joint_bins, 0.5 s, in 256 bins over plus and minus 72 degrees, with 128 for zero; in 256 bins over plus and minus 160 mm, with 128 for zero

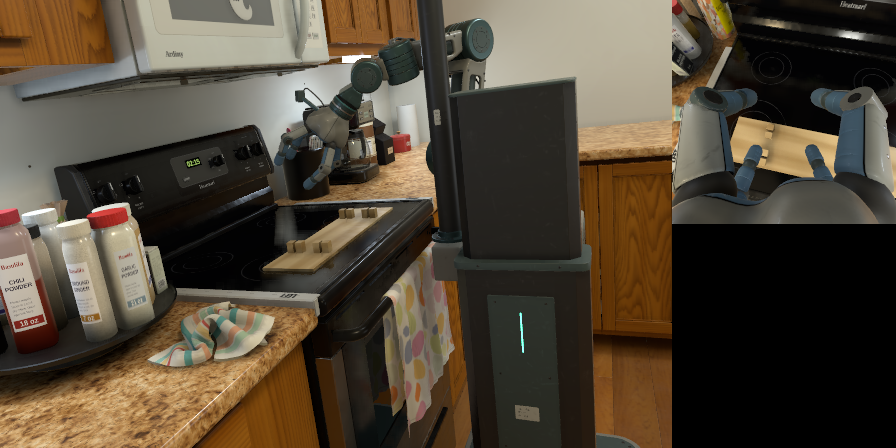R joints -87 -62 -22 128 39 33 149, -123 491 1127, -14 69 -71, 80 -35 -50, 99, tips 0 -59 157, 59 0 157, 0 59 158, -60 0 158. Torso joints 586. Base. Camera -1229 -151 1297, 86 44 -24, 42 -90 -14

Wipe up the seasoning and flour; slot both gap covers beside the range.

done
